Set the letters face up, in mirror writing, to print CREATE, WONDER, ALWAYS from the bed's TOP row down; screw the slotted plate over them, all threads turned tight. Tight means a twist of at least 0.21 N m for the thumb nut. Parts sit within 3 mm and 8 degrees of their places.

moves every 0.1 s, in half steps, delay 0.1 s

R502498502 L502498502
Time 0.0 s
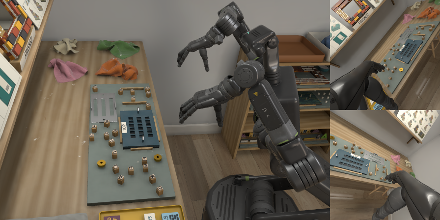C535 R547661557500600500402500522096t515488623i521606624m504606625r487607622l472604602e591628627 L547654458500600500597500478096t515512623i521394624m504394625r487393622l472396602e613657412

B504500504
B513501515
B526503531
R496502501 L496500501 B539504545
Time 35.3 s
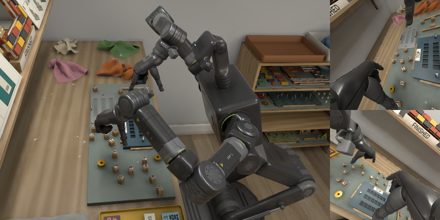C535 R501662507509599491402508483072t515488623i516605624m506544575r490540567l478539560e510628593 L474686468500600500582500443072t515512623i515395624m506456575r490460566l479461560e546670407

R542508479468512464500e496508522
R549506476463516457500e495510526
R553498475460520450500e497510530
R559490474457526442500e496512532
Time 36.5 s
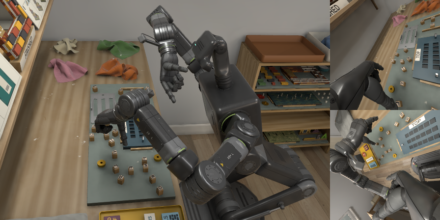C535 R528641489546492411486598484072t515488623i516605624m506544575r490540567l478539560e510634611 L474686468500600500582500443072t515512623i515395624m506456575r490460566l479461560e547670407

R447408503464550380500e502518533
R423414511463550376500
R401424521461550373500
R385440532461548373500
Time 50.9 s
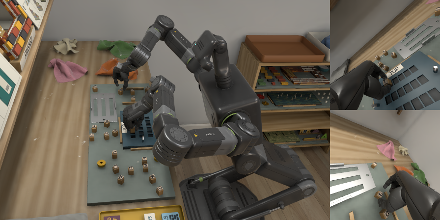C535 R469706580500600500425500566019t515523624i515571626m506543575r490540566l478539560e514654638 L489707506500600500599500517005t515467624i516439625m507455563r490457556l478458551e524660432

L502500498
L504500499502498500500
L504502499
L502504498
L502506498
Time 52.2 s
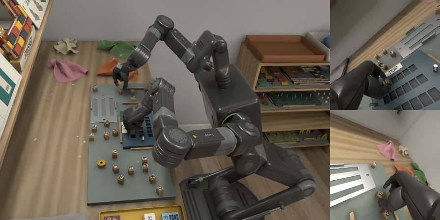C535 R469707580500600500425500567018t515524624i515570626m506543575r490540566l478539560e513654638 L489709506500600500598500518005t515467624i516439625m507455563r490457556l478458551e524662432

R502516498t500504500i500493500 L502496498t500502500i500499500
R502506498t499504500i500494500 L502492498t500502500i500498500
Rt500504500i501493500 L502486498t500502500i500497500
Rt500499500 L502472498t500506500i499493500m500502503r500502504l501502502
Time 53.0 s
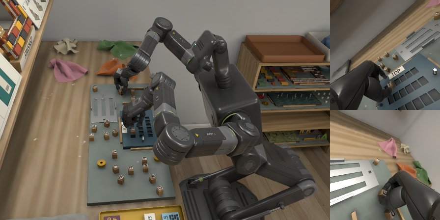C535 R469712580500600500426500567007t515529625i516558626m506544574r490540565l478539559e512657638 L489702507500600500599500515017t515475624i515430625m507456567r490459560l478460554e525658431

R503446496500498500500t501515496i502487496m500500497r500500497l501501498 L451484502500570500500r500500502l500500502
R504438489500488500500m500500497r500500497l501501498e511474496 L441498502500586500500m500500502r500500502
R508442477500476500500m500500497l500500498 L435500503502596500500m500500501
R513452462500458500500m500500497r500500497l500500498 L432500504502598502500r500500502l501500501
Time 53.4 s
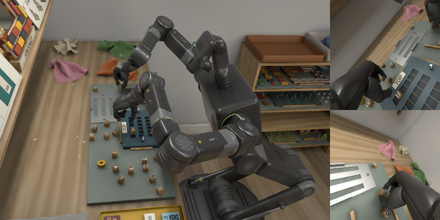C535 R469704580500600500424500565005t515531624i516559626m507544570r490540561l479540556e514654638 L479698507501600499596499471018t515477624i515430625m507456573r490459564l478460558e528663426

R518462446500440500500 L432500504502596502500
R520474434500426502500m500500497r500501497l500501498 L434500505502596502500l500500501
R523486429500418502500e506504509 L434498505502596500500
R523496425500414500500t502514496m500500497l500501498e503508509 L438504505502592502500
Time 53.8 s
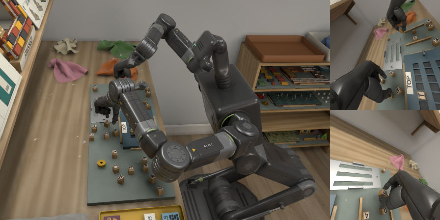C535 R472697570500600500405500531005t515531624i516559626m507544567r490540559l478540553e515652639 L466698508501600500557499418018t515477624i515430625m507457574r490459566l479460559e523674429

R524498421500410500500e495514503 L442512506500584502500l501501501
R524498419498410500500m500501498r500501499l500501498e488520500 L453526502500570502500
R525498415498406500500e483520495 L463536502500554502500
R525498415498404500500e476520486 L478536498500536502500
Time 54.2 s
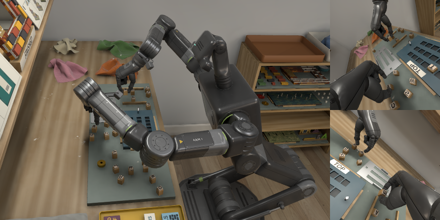C535 R477696554500600501404500471006t515531624i516559626m507544564r490541557l478542551e515654639 L454701509501600500502500400018t515477624i515430625m507457574r490459566l479461560e513677447

R528500411498402500500m500500499r500501499e468520476 L490524498500518502500
R526498411498402498500
R526498411498402500500
R525500415498404500500
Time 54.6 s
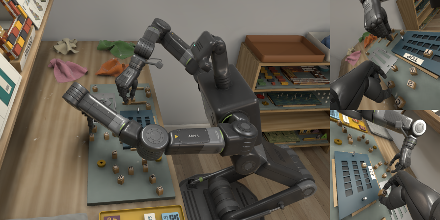C535 R482696537500600501444500417006t515531624i516559626m507545563r490542556l478542550e509657634 L450706509500600500486500401018t515477624i515430625m507457574r490459566l479461560e510678454

R524500423498412500500
R520504434500426500500e452522429
R515516452500446500500 L502498498
R512528468500464500500
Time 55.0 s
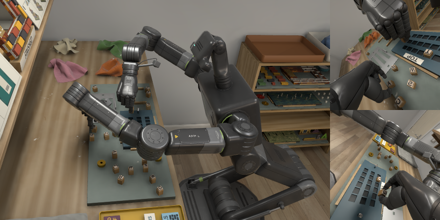C535 R486697522500600500501500400006t515531624i516559626m507545563r490542556l478542550e498662621 L450706509500600500486500401018t515477624i515430625m507457574r490459566l479461560e510678454

R506540487
R503542496498494500500
R502534500
R502524500
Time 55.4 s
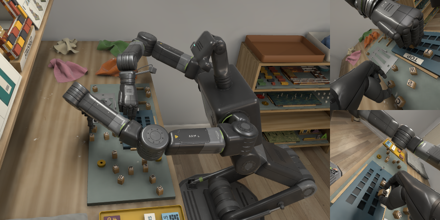C535 R487704518500600500517500401006t515531624i516559626m507545563r490542556l478542550e495667616 L450706509500600500486500401018t515477624i515430625m507457574r490459566l479461560e510678454

hold
hold
hold
R500498498502504500500
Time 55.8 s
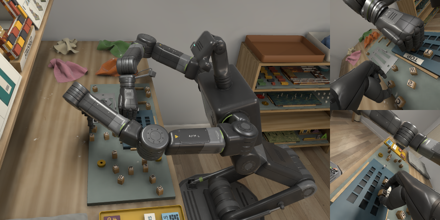C535 R487707518500600499517499402006t515531624i516559626m507545563r490542556l478542550e494669617 L450706509500600500486500401018t515477624i515430625m507457574r490459566l479461560e510678454

R501500496502508500500
R501502496
R502504498
R502506498
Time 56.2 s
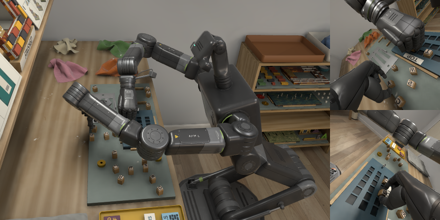C535 R487708517500600500514500401006t515531624i516559626m507545563r490542556l478542550e494669617 L450706509500600500486500401018t515477624i515430625m507457574r490459566l479461560e510678454

R502506498
R502504498
hold
hold
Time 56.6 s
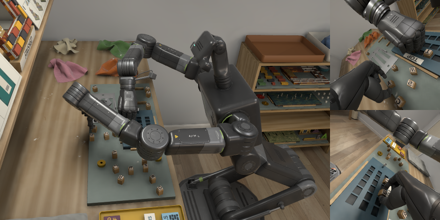C535 R487709517500600500514500401006t515531624i516559626m507545563r490542556l478542550e494669617 L450706509500600500486500401018t515477624i515430625m507457574r490459566l479461560e510678454

R502498500
hold
Rt501507498i501493498 L504508499t500496500i500505500
R502500500t500499500i500499500e502496502 L504524501500502500500
Ri500501500 L504532501t500496500i500505500
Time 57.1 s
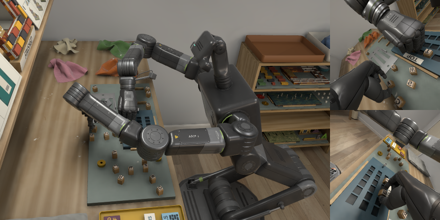C535 R487709517500600500514500401006t515531624i516559626m507545563r490542556l478542550e494670617 L450707509500600500486500401016t515475624i515432626m507457574r490459566l479461560e510678454

Rt500498500i500502500 L502522500t500497500i500505500
R502494498t500498500 L502512498t500497500i500505500
R502490498t500497500i499502500 Lt500497500i501506500
R502478498t500493500i499509499m500499504r500500503l500498503 Lt500496500i501506500
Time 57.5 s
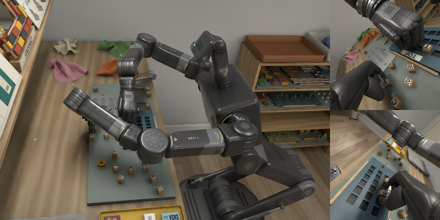C535 R487709517500600500514500401010t515528625i516561626m507545563r490542556l478542550e494669617 L450712509500600500485500401009t515471624i515438626m507456574r490459566l479461560e510681453

R502464500t500494500i499509499r500499503l500499503 Li501506500
R497450508500504502500t500497500m500499508r500498507l501498506 Li500504498l500500499
R486446520500510500500i500503500m500500505r500499504l501499503 Lt501493498i501508497m500500498r500500498l500500498
R473458540500518500500r500499503l501498504 L504484501t501487496i502512495m500500497r500500497l501500497
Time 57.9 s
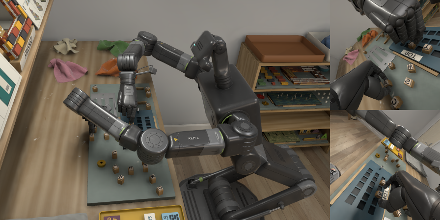C535 R486702518500600500512500401019t515523625i515570625m507543569r490541561l478540555e495666617 L450712509500600500485500401007t515471625i516441626m507456574r490459566l479461560e510682453

R457478561500526500500m499500502r500500502l501499503e526492547 L504462501
R443494581500534500500m499500502 L508442501500492500500t501487496i502513496m500500497r500500497l501500497
R432496596500540500500r500500502l500500502 L516438501500480500500m500500497r500500497
R427498601500542500500m500500502r500500502 L529444499500460500500m500500497l500500497
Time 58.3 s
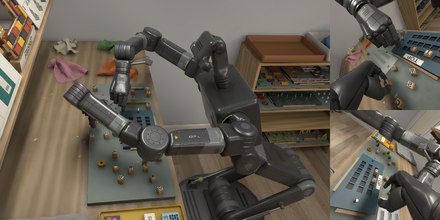C535 R476698532500600500493500400019t515523625i515571625m506543572r490541564l479539558e500665626 L451704509500600500488500401005t515469624i516441625m507456570r490459563l480461556e510679454

R425498601502544500500m500500502e539510556 L543456499500442500500m500500497r500500497
R430500595502542500500m500500502r500500502e533506542 L555468501500426500500
R433496594502540502500e532506538 L562482503500414500500m500500497r500499497l500499498
R433498594502540502500e527508531 L568494504502408500500
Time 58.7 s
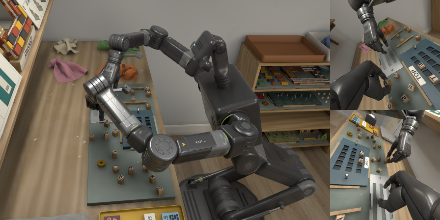C535 R461698552500600500464500407019t515523625i515571625m506543573r490540566l479539559e508667638 L459696510500600499531499405005t515469624i516441626m507456567r490460560l479461554e516676440

R433496592500540500500e522506524 L568498504502408500500m500500497r500499498
R436498588500540500500e519504520 L568498506502410500500
R441510583502536500500 L566500506502408498500m500499498r499499498l500499499
R444518575502532502500 L566498506502406498500
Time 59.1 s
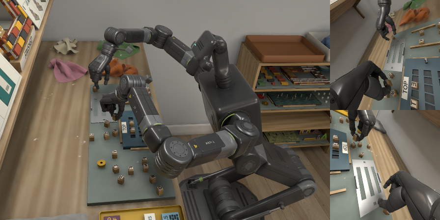C535 R447698570500600500439500421019t515523625i515571625m506543574r490540566l479539559e513668644 L473696511499600499581500442005t515469624i516441626m507456564r490459558l479460552e525668427

R455530561502526500500 L564496503500408498500
R467538547500520502500 L562498505500414500500
R483530525500512502500 L548506502500430500500r500499499l500499499
R494512509 L536518500500450500500
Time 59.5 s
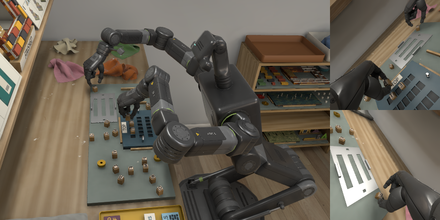C535 R438705582500600500427500432019t515523625i515571625m506543574r490540566l479539559e515671646 L485696512499600500600501499006t515469624i516441626m507455563r490458556l478459551e525658432

L520530500500470498500
R503496496502500500500 L510540500e490508512
L504540499
R502498498 L504532499
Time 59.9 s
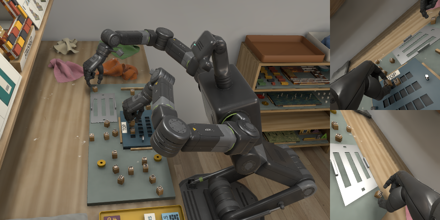C535 R438706583500600500426500433019t515523625i515571625m506543574r490540566l479539559e515672647 L488703512500600500598500518006t515469624i516441626m507455563r490457556l478458550e522656437

L502518498
hold
hold
hold
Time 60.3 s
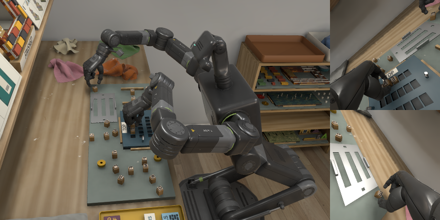C535 R438706583500600500426500433019t515523625i515571625m506543574r490540566l479539559e515672647 L488707512500600500598500517006t515469624i516441626m507455563r490457556l478458550e522658437

hold
L500500498
L500502498
L500504498
L502506500
L502508500
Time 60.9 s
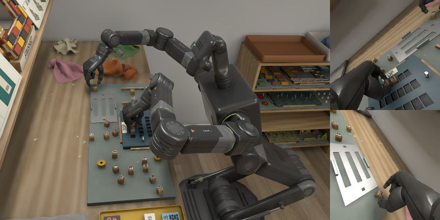C535 R438706583500600500426500433019t515523625i515571625m506543574r490540566l479539559e515672647 L488708512500600500598500517006t515469624i516441626m507455563r490457556l478458550e522659437

hold
L502502498
hold
hold
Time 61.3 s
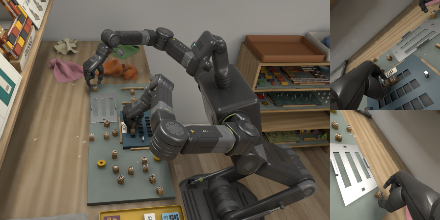C535 R438706583500600500426500433019t515523625i515571625m506543574r490540566l479539559e515672647 L488708512500600500598500517006t515469624i516441626m507455563r490457556l478458550e521659437

hold
L502496500
L502492500
Lt503488497
hold
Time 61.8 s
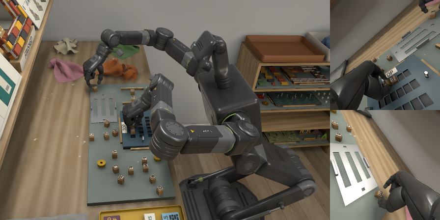C535 R438706583500600500426500433019t515523625i515571625m506543574r490540566l479539559e515672647 L488708512500600500598500517006t515469624i516441626m507455563r490457556l478458550e521659437

hold
hold
hold
L503498496
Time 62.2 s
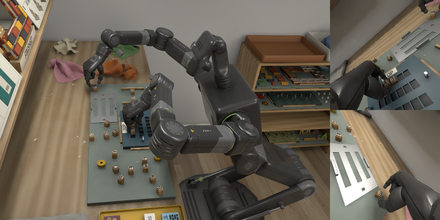C535 R438706583500600500426500433019t515523625i515571625m506543574r490540566l479539559e515672647 L488708512500600500599500517006t516469624i516441626m507455563r490457556l478458550e521659437

hold
hold
hold
L501498496500504500500
L499500496500506500500
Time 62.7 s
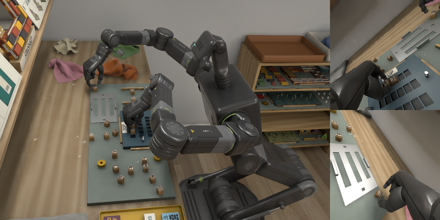C535 R438706583500600500426500433019t515523625i515571625m506543574r490540566l479539559e515672647 L488708512500600500599500517006t516469624i516441626m507455563r490457556l478458550e522659437

L501502496
L502502498500502500500
L502504498
L502506498t500487496
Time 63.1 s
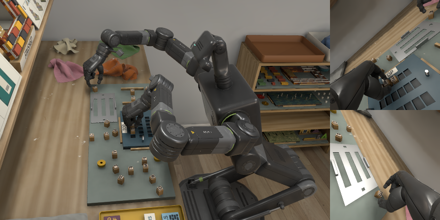C535 R438706583500600500426500433019t515523625i515571625m506543574r490540566l479539559e515672647 L488708511500600500599500514006t516469624i516441626m507455563r490457556l478458550e522660436

L502504498
hold
hold
R505514497500498500500t500506500i500495500 Lt500494499i501507498
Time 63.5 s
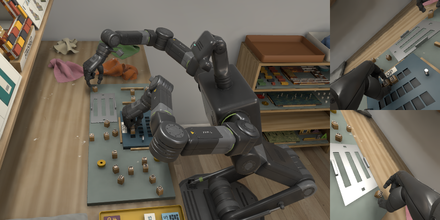C535 R438706583500600500426500433019t515523625i515571625m506543574r490540566l479539559e515672647 L488709512500600500599500514006t516469624i516441626m507455563r490457556l478458550e522660436

R505530497 Lt501500500i500501500
R504532499500498500500t500506500i500494500 Lt500501500i500499500
R502516498t500505500i500494500 Lt500501500i500498500
R502504498t500505500i500494500 L502492498t500502500i500498500
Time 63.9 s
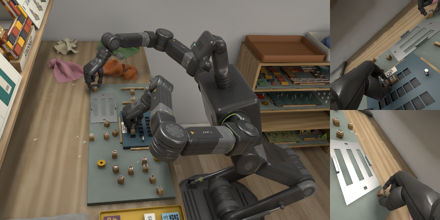C535 R438711583500600500426500432011t515528625i515567626m506543574r490540566l479539559e516674647 L488709512500600500599500514008t516471624i516440626m507455563r490457556l478458550e522661436

Rt500505500i501494500 L502486498t500502500i500497500
Rt500505500i501494500 L502470498t499508500i499490500m500502503r500501504l501502502
Rt501504498i501495498r500500499 L503456496500502500500t499506500i499491500m500501503l501502505
Rt501509497i501490497m500500497r500500497l500501498 L507448483500508500500t500503500m499501508r500502507
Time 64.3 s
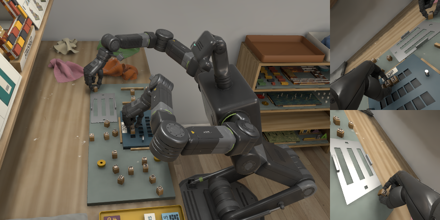C535 R438712583500600500427500432006t515532625i516562626m506543574r490540566l479539559e516674647 L488707511500600500599500514013t515474624i515436626m507455564r490457556l478459551e522659436

R502494498t501513495i502487495l501500497 L514452464500514500500l500499504
R503472496m500500497r500500497l501501497e497486495 L525468437500526500500t500499500m500500503r500500504l500501504e554504424
R503448494t501514496i502487496m500500497r500500497l501501498e494478491 L535486415500536500500m500500502r500500502l500501504
R511436482500502500500m500500497l501500498e492476488 L543496392500544500500i500501499m500500502r500500502
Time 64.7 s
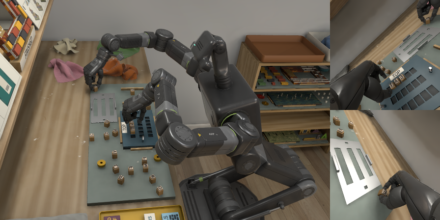C535 R438710583500600500427500432004t515533624i516560625m506544571r491540563l479539557e516674647 L490698505500600500600500504019t515477624i515429626m506457571r490459563l478460556e528657428

R522440467500506500500m500500497r499500497l500500498e492478488 L547500380500550500500
R536448443500512500500e492470486 L549498375500552500500m500500502r500500502
R550460422500516500500m500500497r500500497l500500498 L548498377500552500500m500500502r500501501
R562478403500520500500 L548498376500554500500
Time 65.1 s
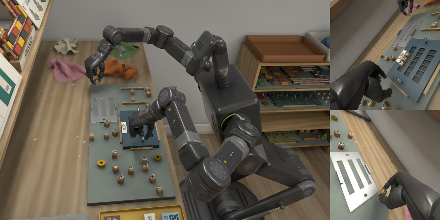C535 R442699576500600500424500435004t515533624i515561626m506544568r490540560l479540554e515668645 L499698482500600500596500471018t515477624i515430625m506457573r490459565l478461559e553668404

R568490392500522500500m500500497r500501497l500501498 L546498376500554500500
R570498389500522500500 L546498376500552500500
R571498387500522500500m500500497e462456438 L546500378498552500500
R572498389500522500500e461448424 L544510386498550500500
